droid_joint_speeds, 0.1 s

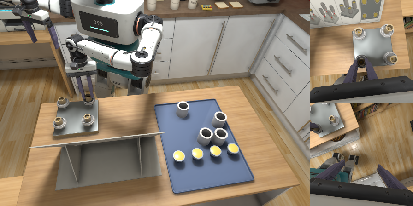R joints 110 69 -71 136 -56 109 -106, 259 -259 232, 0 0 -100, 0 -100 0, 128. L joints 93 17 -89 112 82 -99 128, 393 44 98, 20 13 -97, 55 -83 0, 28. Torso joints 366. Base. Camera 928 560 837, -63 -20 -75, -35 93 5

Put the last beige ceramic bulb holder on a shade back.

[0.00, 0.00, 0.00, 0.01, 0.01, 0.00, 0.01, 0.00, 0.00, 0.00, 0.00, 0.01, 0.00, 0.00, 0.01, 0.67, 0.000, 0.000, 0.000, 0.00]
